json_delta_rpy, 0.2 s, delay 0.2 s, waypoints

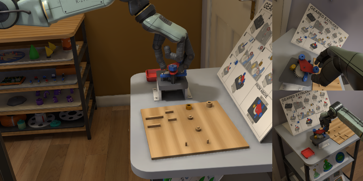R 519 -121 126, 0 0 -100, 84 -53 0, 36, tips 20 28 149, 31 84 150, 8 83 150, -13 48 78. Camera 193 -927 483, 22 86 -45, 96 -28 -7

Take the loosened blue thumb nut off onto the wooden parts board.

{"arm": {"position": {"x": 0.5, "y": 0.6, "z": 0.1}, "rotation": {"roll": 0.0, "pitch": -0.2, "yaw": -26.5}, "grip": 0.30, "thumb": {"thumb_x": -0.2, "thumb_y": 0.3, "thumb_z": 0.0}, "index": {"index_x": 0.0, "index_y": -0.6, "index_z": -0.2}, "middle": {"middle_x": 0.0, "middle_y": -0.4, "middle_z": 0.7}, "ring": {"ring_x": 0.0, "ring_y": -0.1, "ring_z": 1.6}}}
